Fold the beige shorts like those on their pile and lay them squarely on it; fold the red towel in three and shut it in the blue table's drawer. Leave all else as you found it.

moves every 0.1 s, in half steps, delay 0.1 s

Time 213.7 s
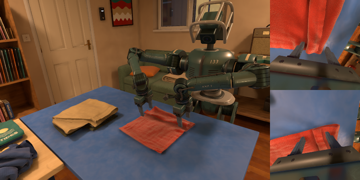C521 R509627472516597516567477571070e493553536 L556627441516597517567477570070e618559411

R500498500485500514500 L500500500485500514500
hold
hold
L500500500
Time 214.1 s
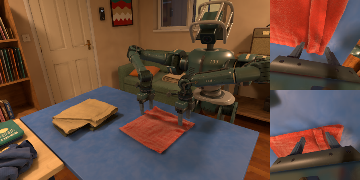C521 R509627472502600502569497573070e493551542 L555627441502600502569497572070e621554411

R502502499500500500500 L499500502500500500500
R514502498495500505500 L493502506495500505500
R528504497488500511500e504484501 L488502509488500511500
R530504496485500514500 L488502509485500514500
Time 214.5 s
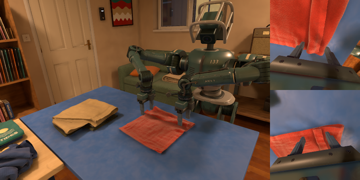C521 R510627472501600501569499572070e493551541 L555627441501600501569499573070e621554411

R526502495485500514500 L490504509483500515500
R516504498483500515500 L491504504483500515500
R506504498484500517500 L494502502484502517500
R499502496484500517500 L496502499484500517500
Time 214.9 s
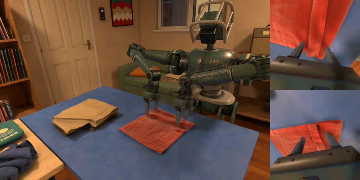C521 R516628471490599489568515572070e494548542 L552628443490599489568515572070e619551413

R495502495483500515500 L495502495486500516500
R492502492488500511500 L492502492488500511500
R489500488492500508500 L491500488491500506500
R486500485495500505500 L488500485493500506500
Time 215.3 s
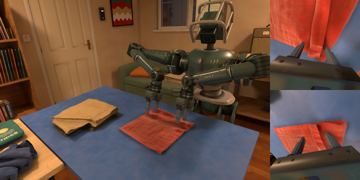C521 R515628470479595478566530569070e494547543 L551628442479595479566530569070e620549413

R484500486497500503500 L483500484
R483500484 L483502482
R486500485 L483500482
R486500485e504496491 L480500480
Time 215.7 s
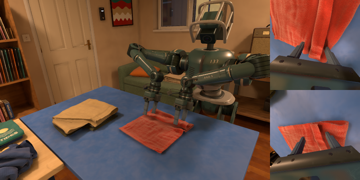C521 R512628467477594475565534568070e494548543 L548628439477594476565534568070e619550413

R486500485 L478500479
R486500485 L480500478
R486500487 L480500478e495498503
R488500487 L477500477
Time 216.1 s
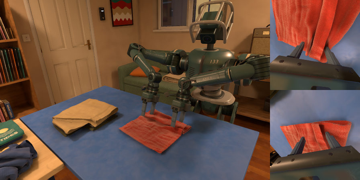C521 R509628463477594475565534568070e494547541 L544628434477594476565534568070e618551413

R488500485 L475500477
R486500485 L477500475
R486500485 L477500475
R486500485 L477500477
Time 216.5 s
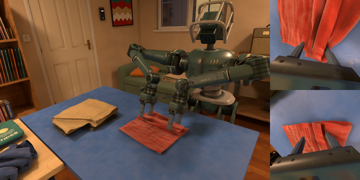C521 R506628460477594475565534568070e494548539 L539628429477594476565534568070e616552414

R486500485 L477500477
R486500485 L477500477
R486500485 L478500479
R486500485 L480500478
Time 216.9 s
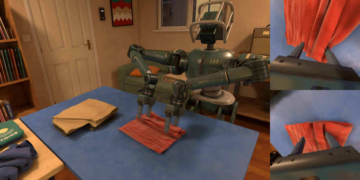C521 R503628457477594475565534568070e494549537 L534628424477594476565534568070e614554414

R486498485 L480500478
R483496484 L480498480
R483496484501500498500 L481496482502500499500
R483492484503500497500 L483492484503500497500
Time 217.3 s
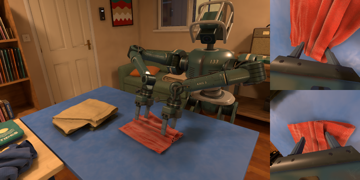C521 R499628454477594475565534568070e495550535 L529628419477594476565534568070e612556415

R485486483503500497500 L485486483503500497500e486494510
R486484485503500497500 L486482485503500497500e488494509
R488484487505500495500 L486482487503500495500
R491482488505500495500 L491484490505500495500
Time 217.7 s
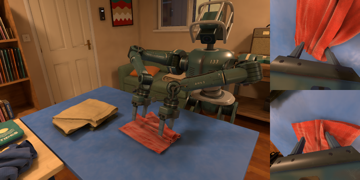C521 R496626450479595478566530569070e495550533 L526625416479595478566530569070e610556417

R491480490505500495500 L492482492505500495500
R492478494505500495500 L494480493505500495500
R495480495505500495500 L494480493505500495500
R497480495505500497500e508488490 L495480495505500497500
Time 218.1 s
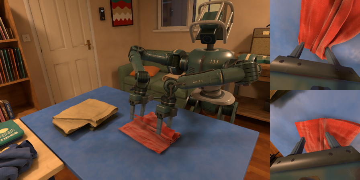C521 R494622448483597482567525570070e496550531 L524622414483597482567525570070e607556418

R497482497503500497500 L495482497505500497500
R499488498501500498500 L498488499
hold
hold
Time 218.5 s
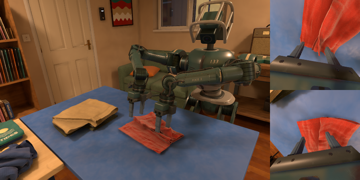C521 R493618447486598484567521571070e497548529 L523618413486598485568521571070e606556420

hold
hold
hold
R498502499
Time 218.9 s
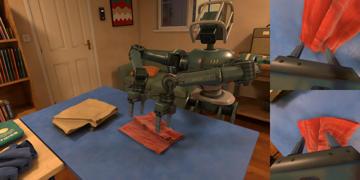C521 R493618447486598484567521571070e497548529 L523618413486598485568521571070e606556420

hold
hold
hold
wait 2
R522500505504500499488 L491500488500500500496
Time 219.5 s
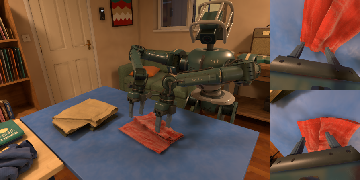C521 R493618447486598484567521571070e497548529 L523618413485598485568521571070e606556420

R545500507505500497476 L479500475498500501493
R557502506507500494500 L473500468499500502500
R560504507506500492478 L471500468497500503497
R562504507508500492500 L471502466
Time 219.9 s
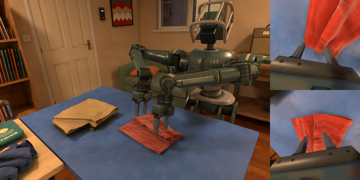C521 R501618448488599488568517571047e498547528 L520618408485598484567522571063e603558422

R560504507508500492484 L471502466497500503496
R553508507508500492500 L475502469497500503500
R545510507508500492485 L476502473497500503497
R535516507509500494500 L480512478
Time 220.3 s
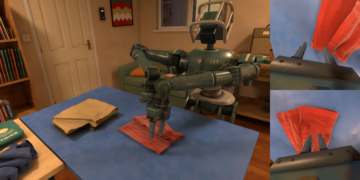C521 R514619450494600493569509572022e500547524 L514618401483597482567524570056e596562427

R528522505507500494487 L480522480499500502497
R524528504505500495500 L483532484
R518530504503500495500 L487536489500500500496
R511532503e502508491 L492536492
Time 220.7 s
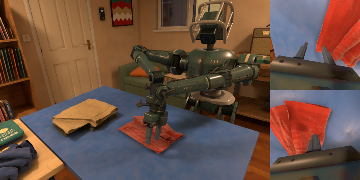C521 R520624451498600498569502572000e500549521 L510623397482597481567526570050e590568433

R504528501502500499500 L497530497498500501497
R502524499 L499524498
R502524499 L499520496500500500497
R500522500 L498518501
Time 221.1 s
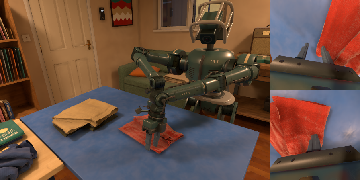C521 R522629451500600500569500572000e501551519 L509629396482597481567526570043e587573437

R500518500 L499514502
R500510500 L499508498
hold
hold
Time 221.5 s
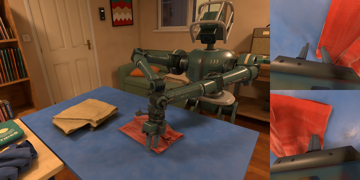C521 R522633451499600500569501573000e500553519 L509632396482597481567526570040e585575440

R503506505
R507506513
R509506518 Le506498490
R511506520501498498500
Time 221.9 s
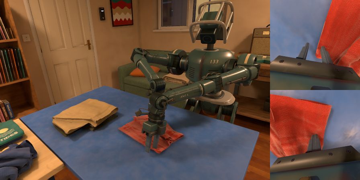C521 R523633452499600499569501572000e500552519 L509632396482597481567526570040e585575441

R514506521 Le506498490
R515506525502498499500
R515506527 Le506498490
R515506527502498499500
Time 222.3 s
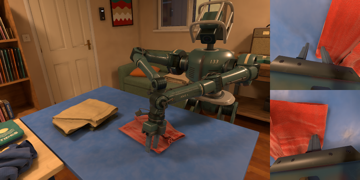C521 R526633456500600499568501573000e499551522 L509632396482597481567526570040e585575441

R515506527 Le506498490
R515506527502498499500
R515508527 Le506498490
R515508527502498499500
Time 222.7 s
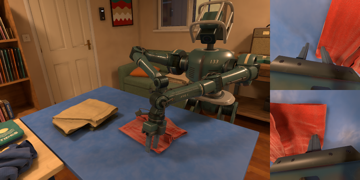C521 R529633462500600499567501574000e498550525 L509632396482597481567526570040e585575441

R515508527 Le506498490
R515508527502498499500
R514508523 Le506498490
R512508522
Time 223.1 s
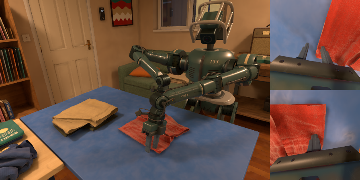C521 R532633467499600499566501575000e498549527 L509632396482597481567526570040e585575441

R511508520501498498500 Le506498490
R509508518
R505508513 Le506498490
hold
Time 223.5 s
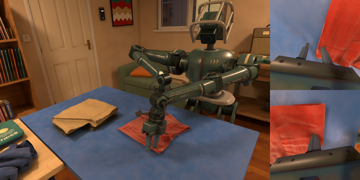C521 R534633470500600499565501576000e497549529 L509632396482597481567526570040e585575441

hold
R502498506 L502490501
R502488506 L507472504501500498493
R499480504502502499500 L513460509503500497500
